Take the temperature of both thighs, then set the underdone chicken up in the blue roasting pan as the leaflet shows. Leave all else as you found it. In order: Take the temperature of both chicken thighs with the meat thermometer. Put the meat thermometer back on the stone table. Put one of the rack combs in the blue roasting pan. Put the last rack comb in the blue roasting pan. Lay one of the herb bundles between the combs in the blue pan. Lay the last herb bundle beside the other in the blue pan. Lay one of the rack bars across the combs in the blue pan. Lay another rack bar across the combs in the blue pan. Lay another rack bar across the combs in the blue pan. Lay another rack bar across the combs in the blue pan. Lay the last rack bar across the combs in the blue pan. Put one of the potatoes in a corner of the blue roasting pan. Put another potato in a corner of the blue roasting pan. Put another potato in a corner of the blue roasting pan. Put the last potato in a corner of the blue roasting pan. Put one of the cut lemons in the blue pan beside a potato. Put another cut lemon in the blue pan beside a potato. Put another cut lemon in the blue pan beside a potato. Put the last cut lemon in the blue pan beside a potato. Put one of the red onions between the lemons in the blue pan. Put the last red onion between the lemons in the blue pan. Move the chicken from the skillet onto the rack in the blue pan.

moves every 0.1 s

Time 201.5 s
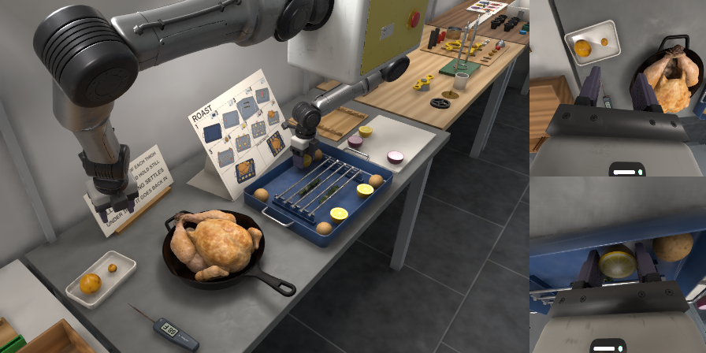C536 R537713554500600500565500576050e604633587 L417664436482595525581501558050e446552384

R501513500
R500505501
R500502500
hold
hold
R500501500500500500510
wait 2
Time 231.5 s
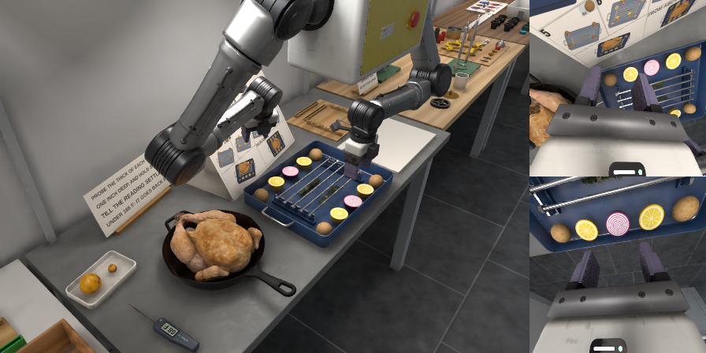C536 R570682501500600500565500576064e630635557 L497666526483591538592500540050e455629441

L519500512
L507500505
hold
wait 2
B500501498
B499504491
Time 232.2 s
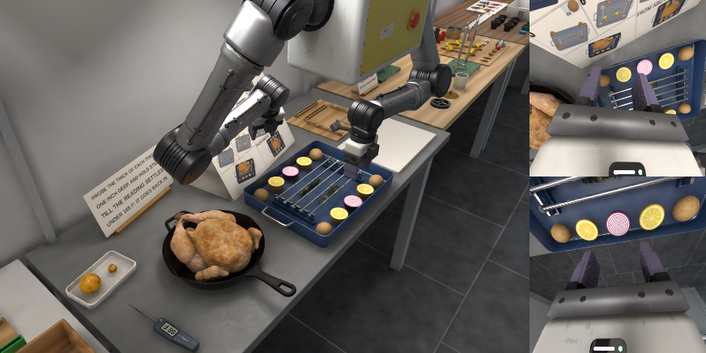C536 R570682501500600500565500576064e630636557 L500666528484591539592500539050e458632446

B499509481
B500514469
B499520459
B498524450
B497528442
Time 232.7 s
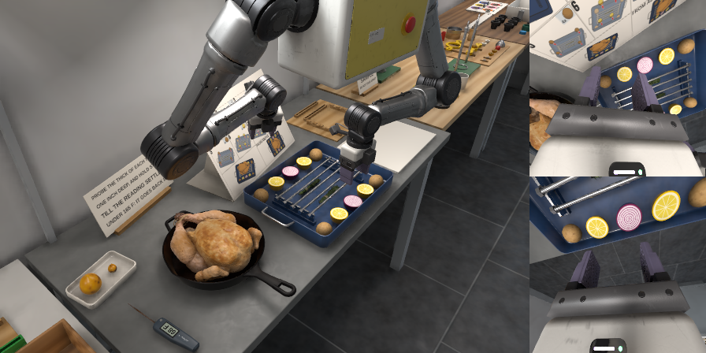C536 R566682493500600500574500568064e632636542 L500666529488591541596500528050e448632451

B495532434
B492535428
B490538422
B488539419
B485539417
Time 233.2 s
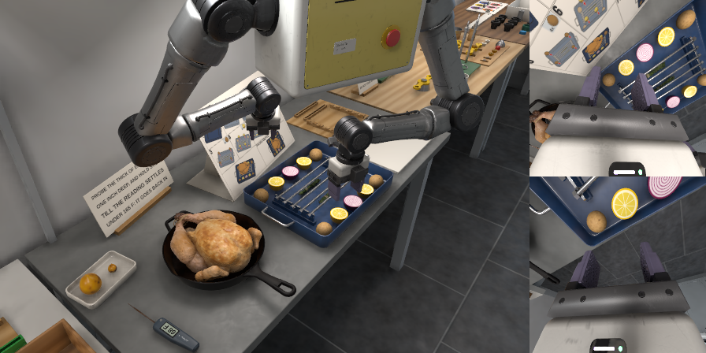C536 R556682474500600500589500546064e632636504 L501666526499591542600500502050e432632465

B483539417
B481538417
B478535419
B477531423
B478528428
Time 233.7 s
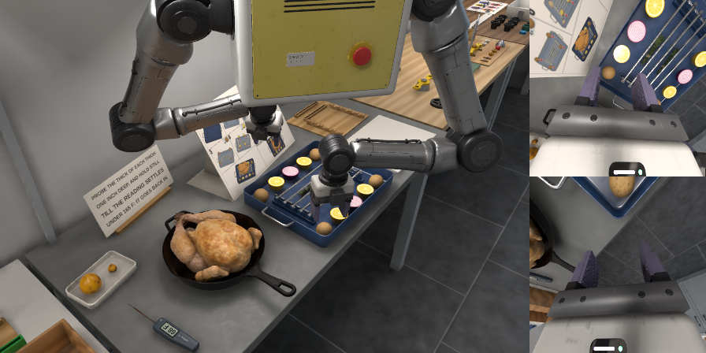C536 R544682454500600500598500521064e625636458 L505666518510591541597500475050e421632480

B479525433
B480521440
B482517449
B486513459
B489509469
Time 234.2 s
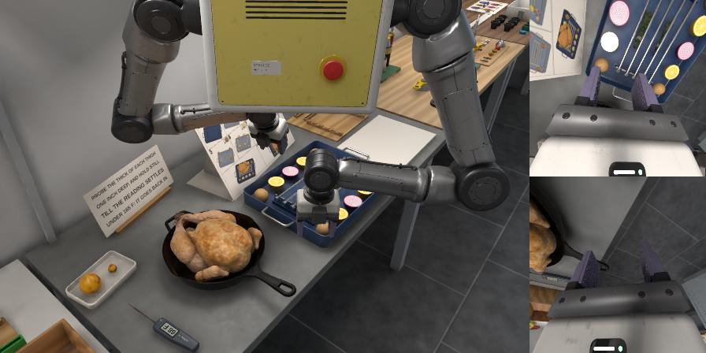C536 R534682438500600500600500499064e614636427 L510666509519591538589500455050e420632490

B492505479
B496502489
hold
hold
hold
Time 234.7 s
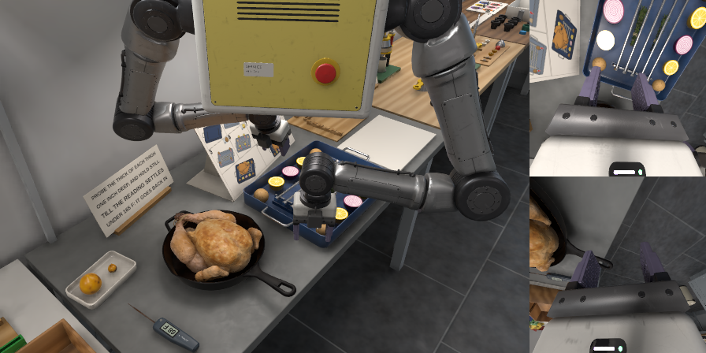C536 R532682435500600500600500493064e612636421 L511666508521591537587500450050e420632491

L500500499
hold
hold
R500500500500500500460 L491504481497492499460
R500500500500500500460 L481508462494484498460
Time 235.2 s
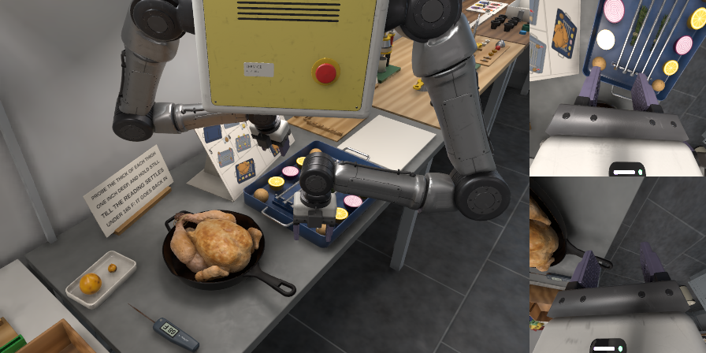C536 R532682435500600500600500494064e612636421 L510666505520591536589499453050e420632489

R500500498500500500460 L476510450493480498460
L476510452494480498500e484504458
R500500501500500500460 L477510454493480498500e483501459
R500500501500500500460 L477510453493480497460e482498458
R499500500500500500460 L476510452493481498467e482496457
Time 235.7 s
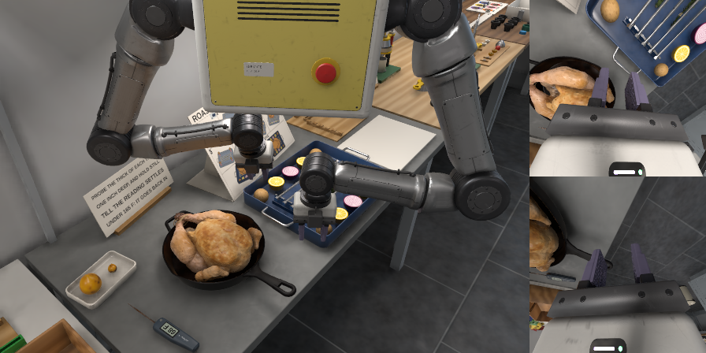C536 R532682435500600500600500494040e612636421 L499671483513594531598491485029e411634466

R498500501500498500464 L477509452493481498500e481492458
R489499513499488503500 L477509453493480497500e481489460
R479499525498477506500 L477509453494480497500e480486462
R473498533497472507500 L477510454494481496500e479483464
R472498532497471507500 L477509453495481495500e479479466
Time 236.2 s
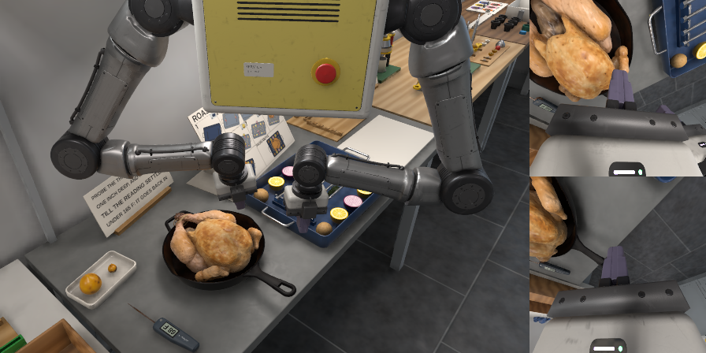C536 R525682443494600496598507520000e608640432 L486676455509597523596486525000e401628446

R472498531497470507500 L477508452495480495500e479477468
R473498531497470507500 L477506453496480494500e480475471
R473498532496471507500 L477505454496480494500e480474473
R474498530496472507500 L477504453497480494500e482473476
R479498524497477506500 L477503452497480493500
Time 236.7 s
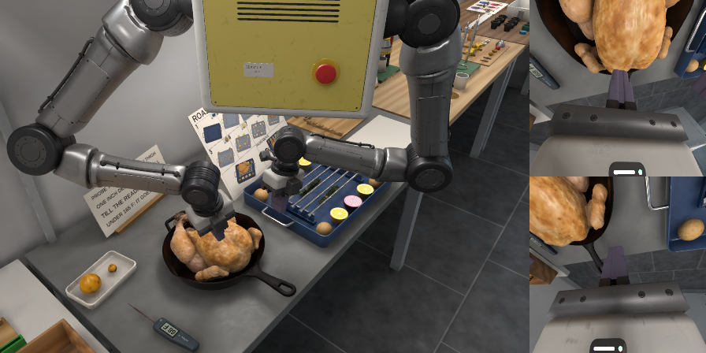C536 R512681458487598486576519562000e598643457 L475680433511598519581480555000e390615430

R486499516499484504500 L478502454497481493500
R492500508499491502500 L482502463498485495500
R497500504500496501500 L488501474498489496500
L494501486499494498500
R500500501500500500500 L497500494499497499500
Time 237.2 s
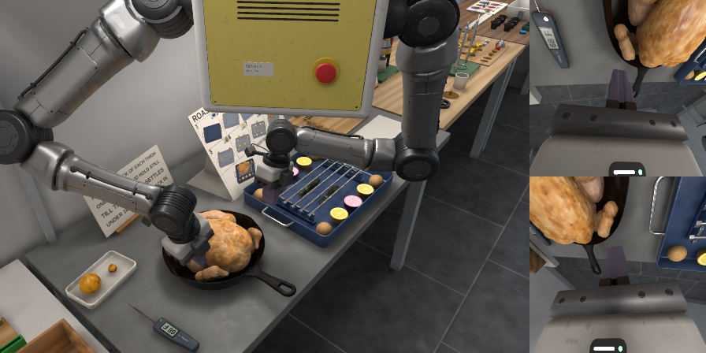C536 R506680464485597481560524576000e594643464 L466680414515597519561476576000e386605423

L499500498500499500500
hold
hold
hold
R487512506 L490512511
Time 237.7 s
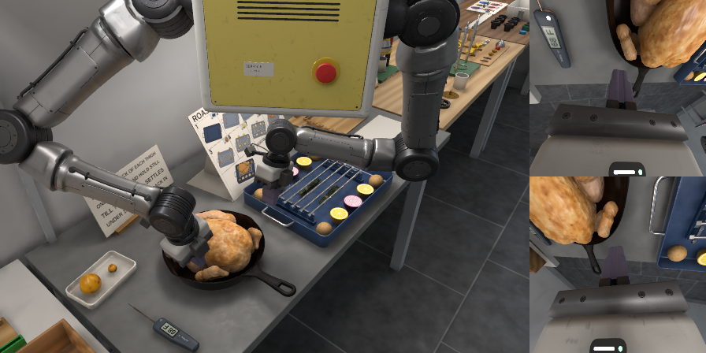C536 R506681464485597481560524576000e594643464 L466681413515597519560476576000e386605423

R474524513 L480524522e491500522
R466529518 L473530529e490500526
R468529516 L476530527e492500522
R476531509 L484531521e498504516
R482531504 L491531516e503508509
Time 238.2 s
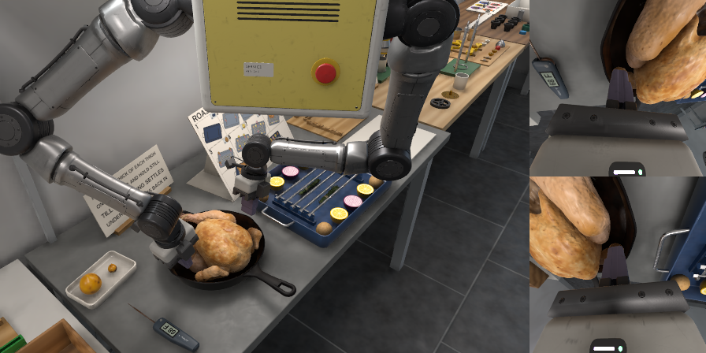C536 R491696471485597481560524576000e579644467 L455696426515597519560476576000e382606433

R489530500 L498530511e508511499
R494528496 L503528507e510511491
R497523495 L504523503e511509487
R498519496 L503518502e510506487
R498515498 L502515502e508506492
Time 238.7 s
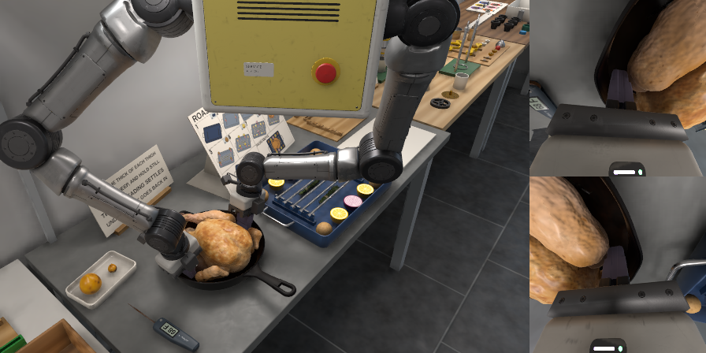C536 R488709470485597481560524576000e573645465 L456709429515597519560476576000e387611429

R498512498 L502512502e506506496
R499509498 L501509502e504504497
R499506499 L500506501e503501495
Le502499493
R500501500 L500501500
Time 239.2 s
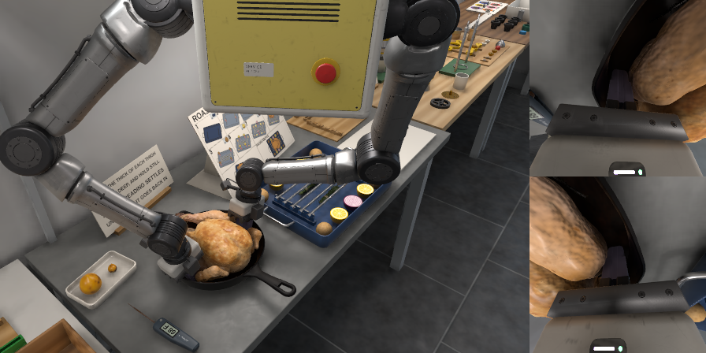C536 R487713469485597481560524576000e572645464 L456713430515597519560476576000e390612427

hold
hold
R498500498 L502500503
R496500495 L504500505
R494500493 L505500506
R492499492 L506500509
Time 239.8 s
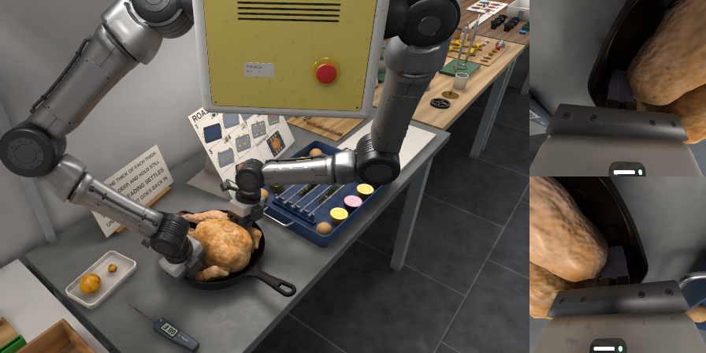C536 R487713468485597481560524576000e571645463 L457713430515597519560476576000e390613426

R492497493 L504498509
R492495492 L504496509
R492491492 L504492509
R493486492 L505488509
R493482492 L506484509
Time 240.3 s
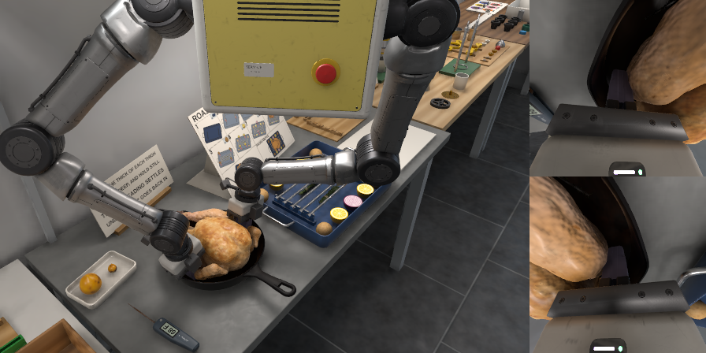C536 R487712468486597482561523576000e572645463 L457711430514597518560477576000e389612427

R493480492 L506481509
R493478492 L505479508
R493479491 L505480508501501499500
R492482492 L505483509
R493486492 L506488509
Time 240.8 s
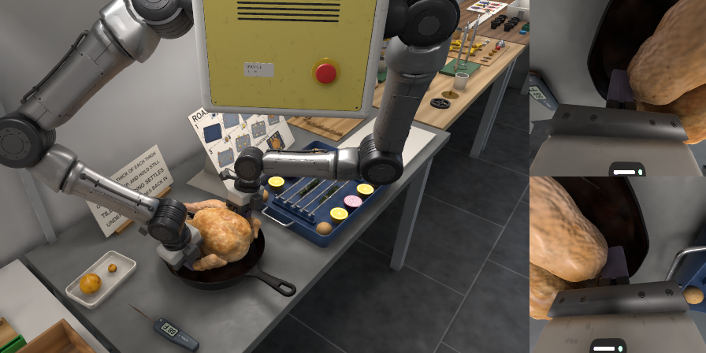C536 R487703468486597481562523575000e573645464 L457703430514597518560477577000e386608427

L506492509
R493494492
hold
hold
R492494492 L505495509
R492490492 L505492509
